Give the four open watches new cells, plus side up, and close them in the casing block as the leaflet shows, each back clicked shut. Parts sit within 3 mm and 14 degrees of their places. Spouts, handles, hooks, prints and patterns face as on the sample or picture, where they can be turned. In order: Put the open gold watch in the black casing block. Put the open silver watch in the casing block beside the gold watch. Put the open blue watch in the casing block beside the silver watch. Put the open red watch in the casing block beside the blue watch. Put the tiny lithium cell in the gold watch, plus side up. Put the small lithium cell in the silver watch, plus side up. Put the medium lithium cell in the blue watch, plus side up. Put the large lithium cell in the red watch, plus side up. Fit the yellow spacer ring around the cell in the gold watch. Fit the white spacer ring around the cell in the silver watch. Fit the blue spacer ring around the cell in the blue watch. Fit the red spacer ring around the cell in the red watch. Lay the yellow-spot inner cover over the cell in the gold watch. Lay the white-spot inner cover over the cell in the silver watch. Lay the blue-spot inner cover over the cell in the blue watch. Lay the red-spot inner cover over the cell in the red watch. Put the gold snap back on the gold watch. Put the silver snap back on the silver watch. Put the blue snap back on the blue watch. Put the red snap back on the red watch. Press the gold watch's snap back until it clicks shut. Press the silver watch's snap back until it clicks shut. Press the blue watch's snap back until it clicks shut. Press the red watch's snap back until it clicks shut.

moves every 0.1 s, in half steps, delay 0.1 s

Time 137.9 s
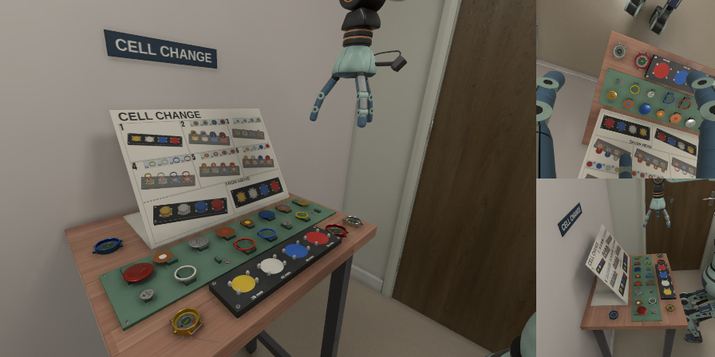C518 R548511400501600499417500445142t500418647i571541647m429541647e596453328

hold
B501502503
B505509511
B509517521
B513524529
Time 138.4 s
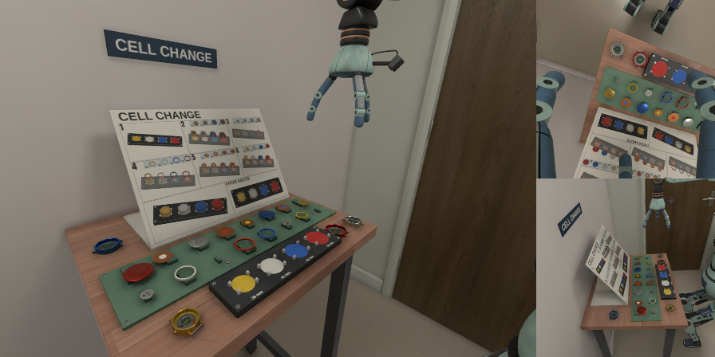C518 R544511399500600499418500443142t500418647i571541647m429541647e594453328

B515529535
B516532539
B516531538
B514526532
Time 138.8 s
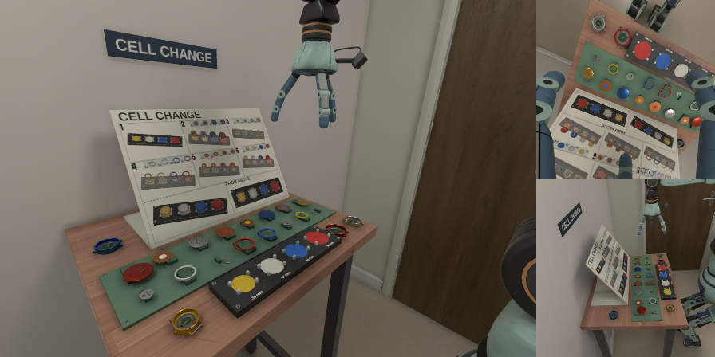C518 R521511390501600500424500435142t500418647i571541647m429541647e580453325

B511520526
B506513517
hold
hold
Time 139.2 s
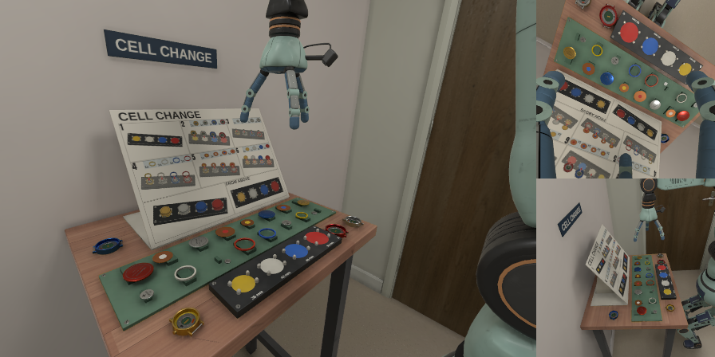C518 R507511383501600500429500430142t500418647i571541647m429541647e569453322

hold
hold
hold
hold
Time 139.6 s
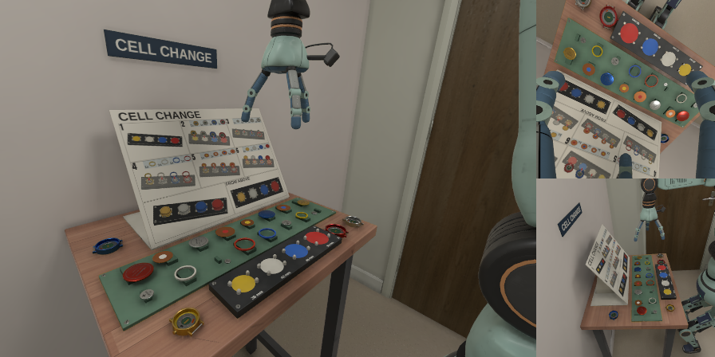C518 R508511384501600500429500430142t500418647i571541647m429541647e569453322

hold
hold
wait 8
R497504494500502500500t500507500i494497500m506497500
R493508489500506500500t500512500i490494500m510494500
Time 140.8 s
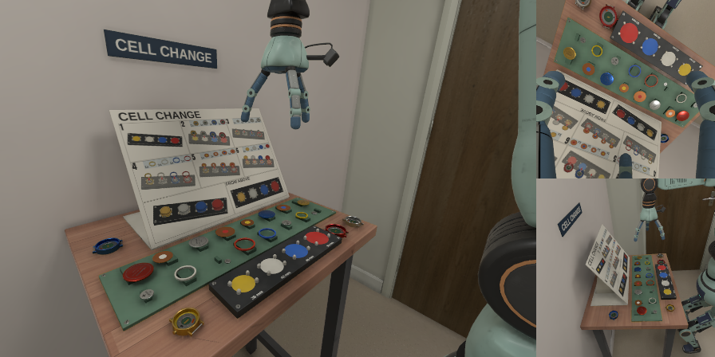C518 R508511383501600500429500430142t500418647i571541647m429541647e569453322

R490514482500510500500t500511500i490494500m510494500
R488518477500512500500t500509499i491495499m509495499
R484524468500516500500t500506500i491495500m509495500
R478528462500520500500t500505500i490495500m510495500
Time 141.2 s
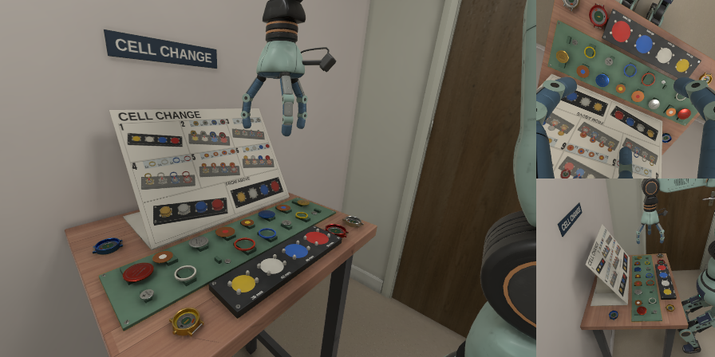C518 R506515379501600500423500436117t500433647i557533647m443533647e570452321

R475534455500524500500t500505500i490494500m510494500
R472538449499526502500t500507500i490494500m510494500
R470540445499528502500t500508500i490494500m510494500
R469542442499528502500t500508500i490494498m510494498
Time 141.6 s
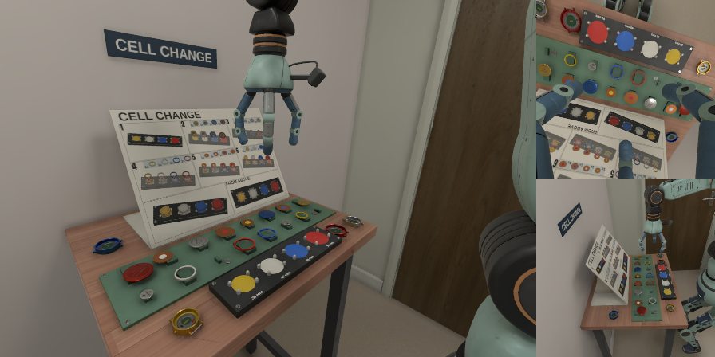C518 R500522369501600500413501451094t500440647i546526647m454526647e572452320

R469544442500530500500t500508500i490494494m510494494
R470544441498530499500t500508500i490494490m510494490
R468544440497530501500t500509500i489493488m511493488
R467544441499530502500t500511495i491495492m509495492
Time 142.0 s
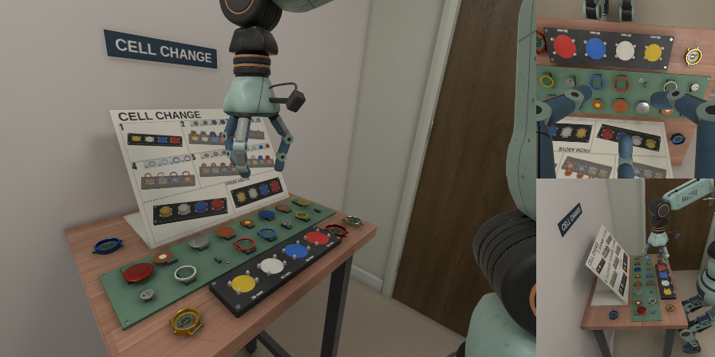C518 R493532356501600500404501471067t500450647i532519639m468519639e571452321

R467544441499530502500t500512491i496498495m504498495
R467544441499530502500t500512488i497499498m503499498
R467544441499530502500t500511490
R468544440499530502500t500508499i494497498m506497498
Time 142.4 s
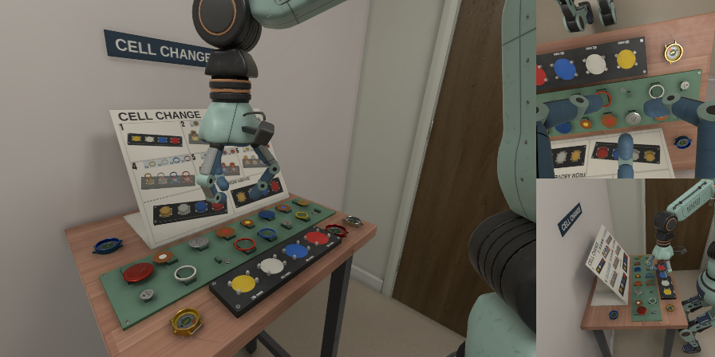C518 R486541343501600500400501494046t500466636i525515632m475515632e568453322

R469542442499530502500t500496504i500499500m500499500
R469544442497530501500t500498500
R468546444497530501500t500501496i502501501m498501501
R469550447499530502500t500503496i499500500m501500500
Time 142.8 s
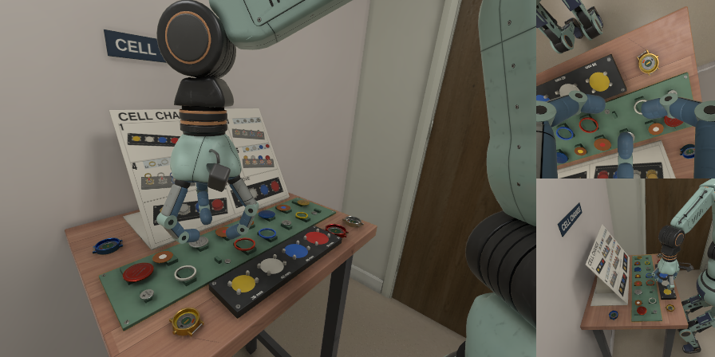C518 R480551330501600500401501516043t500467636i524514632m476514632e561454323

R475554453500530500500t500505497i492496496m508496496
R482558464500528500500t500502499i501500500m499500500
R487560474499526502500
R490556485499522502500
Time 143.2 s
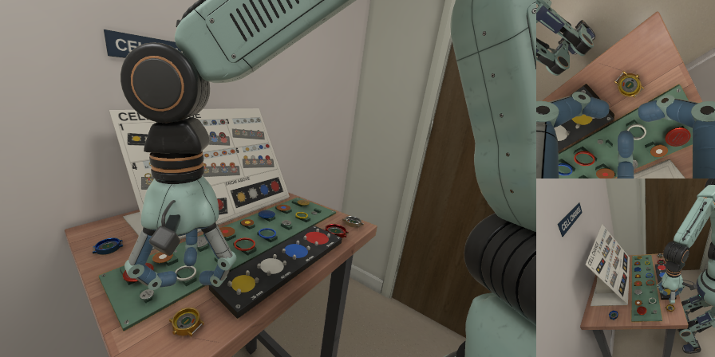C518 R474563321501600501407500537036t500472632i522512631m478512631e551457322

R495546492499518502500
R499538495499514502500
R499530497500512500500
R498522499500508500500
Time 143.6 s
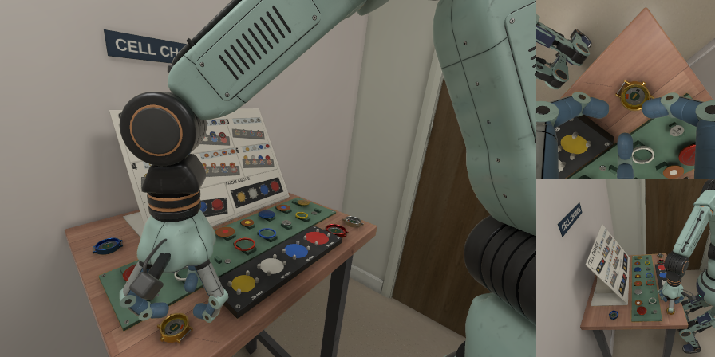C518 R474573319500600500413500549041t500471632i525514632m475514632e545460322

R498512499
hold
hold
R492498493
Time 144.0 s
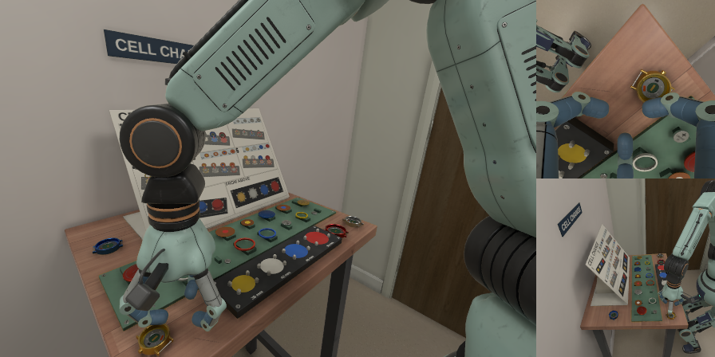C518 R473575319500600500414500551041t500471632i525514632m475514632e543460322

R483498485
R475498479
R470498476
R472500477
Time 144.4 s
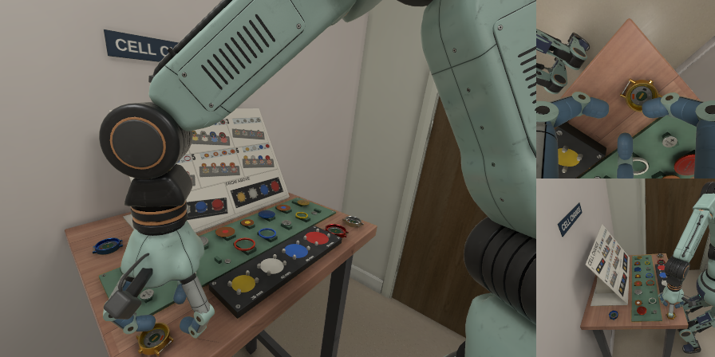C518 R469575316500600500414500551041t500471632i525514632m475514632e541461321

R476504481
R487504490
hold
hold
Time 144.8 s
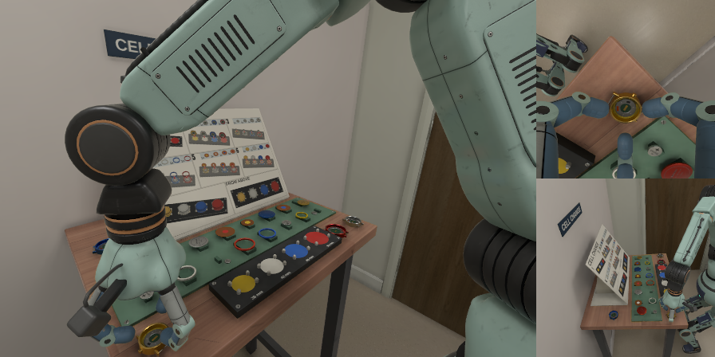C518 R465575312500600500414500551041t500471632i525514632m475514632e537463320

hold
R500508500
R500516500
R498518499
